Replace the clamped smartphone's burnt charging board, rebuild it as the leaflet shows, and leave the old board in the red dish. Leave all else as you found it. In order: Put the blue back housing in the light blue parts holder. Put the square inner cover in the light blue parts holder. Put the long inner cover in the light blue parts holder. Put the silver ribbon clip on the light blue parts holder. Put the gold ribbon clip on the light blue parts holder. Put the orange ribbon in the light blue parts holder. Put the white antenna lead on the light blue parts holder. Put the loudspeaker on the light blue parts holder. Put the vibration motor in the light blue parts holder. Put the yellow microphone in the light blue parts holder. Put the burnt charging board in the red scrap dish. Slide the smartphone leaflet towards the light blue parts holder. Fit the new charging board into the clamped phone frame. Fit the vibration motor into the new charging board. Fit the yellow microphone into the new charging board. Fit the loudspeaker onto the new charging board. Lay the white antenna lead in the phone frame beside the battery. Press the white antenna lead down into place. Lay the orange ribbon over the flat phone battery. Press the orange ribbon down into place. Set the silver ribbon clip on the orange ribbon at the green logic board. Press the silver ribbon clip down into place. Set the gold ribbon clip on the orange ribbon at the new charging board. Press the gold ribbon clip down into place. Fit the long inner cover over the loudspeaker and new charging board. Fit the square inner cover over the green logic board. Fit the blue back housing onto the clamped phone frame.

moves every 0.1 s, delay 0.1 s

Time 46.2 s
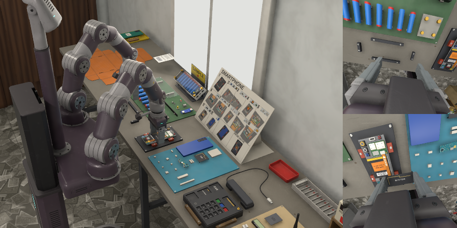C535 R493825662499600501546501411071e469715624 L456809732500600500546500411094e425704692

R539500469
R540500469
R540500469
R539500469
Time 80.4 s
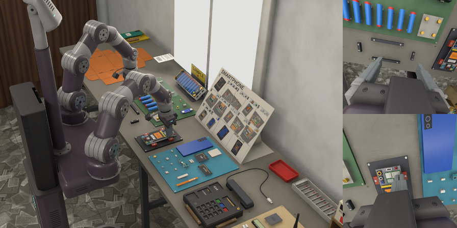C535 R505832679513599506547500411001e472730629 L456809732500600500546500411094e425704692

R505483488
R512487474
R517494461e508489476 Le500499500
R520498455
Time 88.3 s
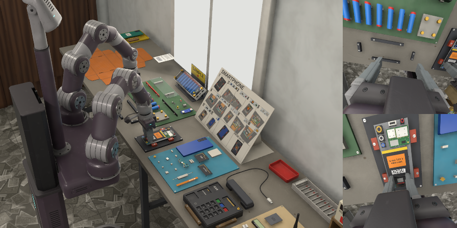C535 R480834675509600505547500412031e460726628 L456809732500600500546500411094e425704692

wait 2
R499498499
R499496499
R499494499
R499492499
R499491498
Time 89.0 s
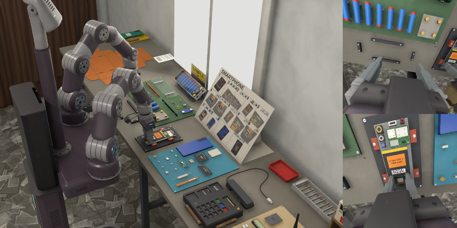C535 R480834675509600504547500412031e460726628 L456809732500600500546500411094e425704692

R501491498
R504486496
R509483492
R521488484
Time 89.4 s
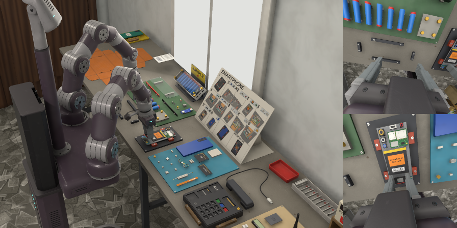C535 R481828674509600505547500412031e460721625 L456809732500600500546500411094e425704692

R532494475
R538498472
R539499471
R539499470
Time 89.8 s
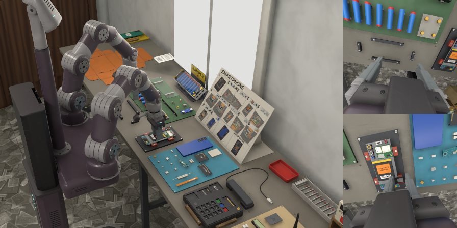C535 R496826664508600505547501412031e468719618 L456809732500600500546500411094e425704692

R539499470
R540499471
R540500471
R540500470
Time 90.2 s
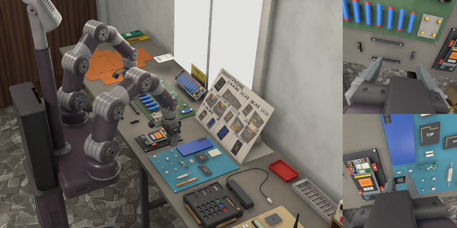C535 R513826651508600505547501412031e477719612 L456809732500600500546500411094e425704692

R539501471
R533508476
R525514482
R515515488
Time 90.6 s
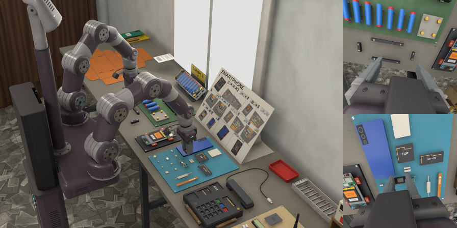C535 R529828639508600505547501412031e486722607 L456809732500600500546500411094e425704692

R507512494
R502506497
hold
hold
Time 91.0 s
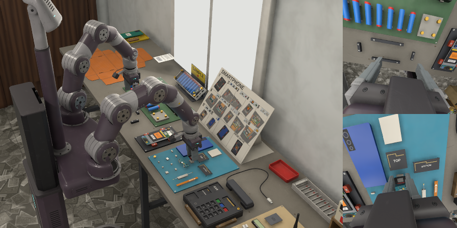C535 R532833637509600504547500412031e488725607 L456809732500600500546500411094e425704692

hold
R499500500
hold
hold
hold
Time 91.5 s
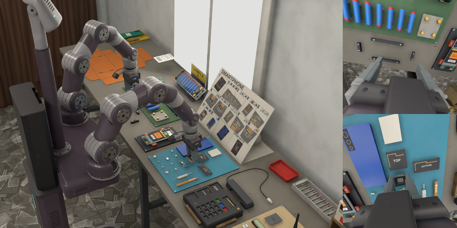C535 R532833637509600504547500412031e488725607 L456809732500600500546500411094e425704692

R499504499
R499510500
R500509500
R500506500
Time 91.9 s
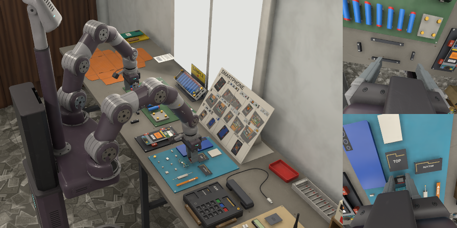C535 R532836637509600504547500412031e489727608 L456809732500600500546500411094e425704692

R499504499
R499503499
hold
hold
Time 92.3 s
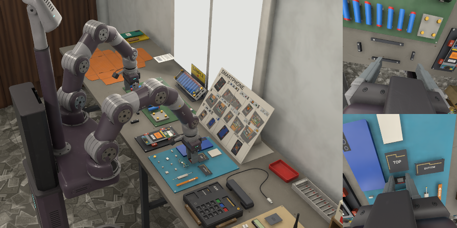C535 R532837638509600505547500412031e490728608 L456809732500600500546500411094e425704692

R499501499500500500510
R499499499500500500507
R499494499
R499490499
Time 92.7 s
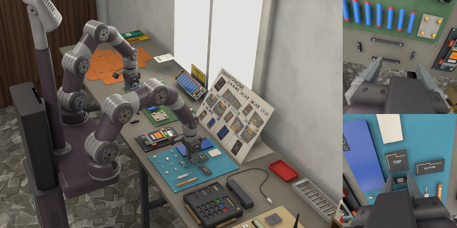C535 R532837638509600504547500412038e490728608 L456809732500600500546500411094e425704692

hold
hold
R500499499
hold
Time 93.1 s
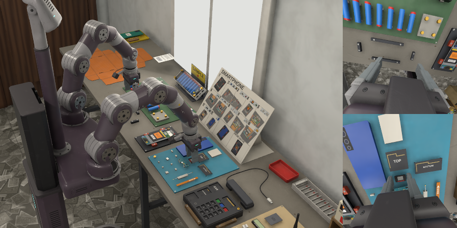C535 R532835638509600504547500412038e489726608 L456809732500600500546500411094e425704692

hold
hold
R499493499500500500478
R498487500
R492481505
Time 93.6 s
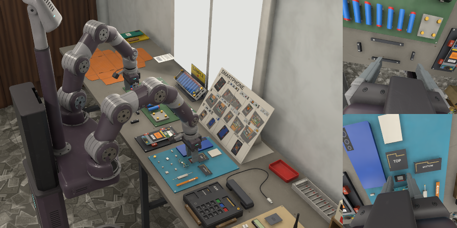C535 R531834637509600504547500412038e488725608 L456809732500600500546500411094e425704692

R483478511500500501500
R471485518499500502500
R462494524499500502500e479497511 Le501499500
R458498527499500502500
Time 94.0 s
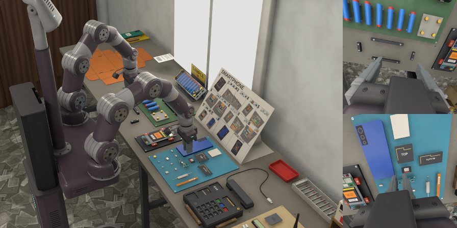C535 R524826643508600504547500412016e482720609 L456809732500600500546500411094e425704692

R457499527499500502500
R457500527499500503500
R457500527
R458499528500500502500
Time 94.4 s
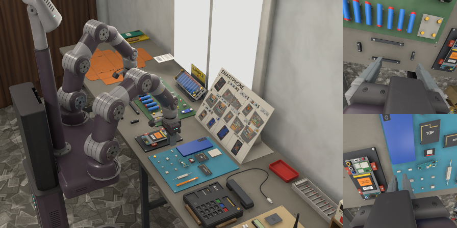C535 R503826657505600502547499412016e471719617 L456809732500600500546500411094e425704692

R457499528500500503500
R457499527500500503500
R458500526499500503500
R463505524
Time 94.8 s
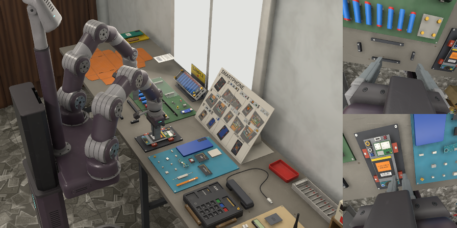C535 R487825668502600501547500412016e464720622 L456809732500600500546500411094e425704692

R470510520
R481512512
R490511505
R496506502501500501500
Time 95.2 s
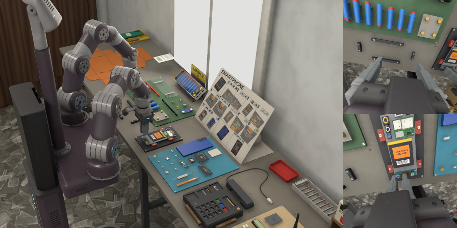C535 R474829677501600499547499412016e458725629 L456809732500600500546500411094e425704692

hold
hold
hold
hold
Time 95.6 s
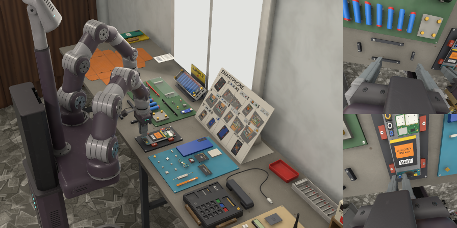C535 R473831678500600500547500412016e458726630 L456809732500600500546500411094e425704692

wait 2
R499504498
R499508498
R499508499
R500505499
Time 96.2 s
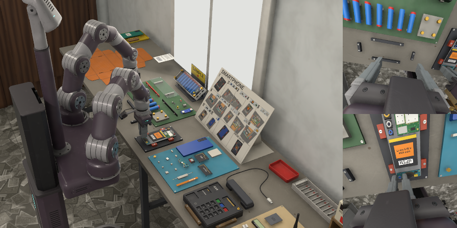C535 R473833678500600500547500412016e458727630 L456809732500600500546500411094e425704692

R500503499
R500502499
hold
hold
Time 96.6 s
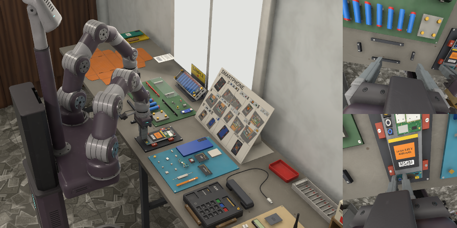C535 R473835678500600500547500412016e459728631 L456809732500600500546500411094e425704692

hold
R499500499500500500484
hold
hold
hold
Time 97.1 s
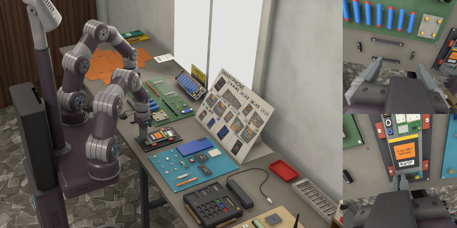C535 R473835678500600500547500412008e459728631 L456809732500600500546500411094e425704692

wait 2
R500498499
R500496499
R500494499
R500492499
R499491498
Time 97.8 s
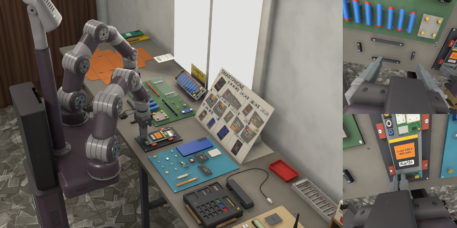C535 R473833678500600500547500412008e459728631 L456809732500600500546500411094e425704692

R500491498
R503488495
R507486489
R515490478
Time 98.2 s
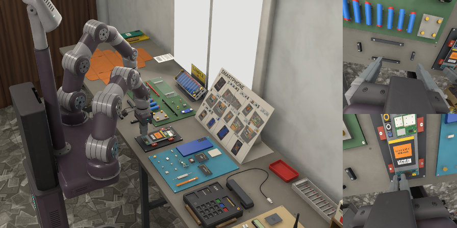C535 R474829676500600500547500412008e458725629 L456809732500600500546500411094e425704692

R522495469
R526498465
R527500462
R528501462
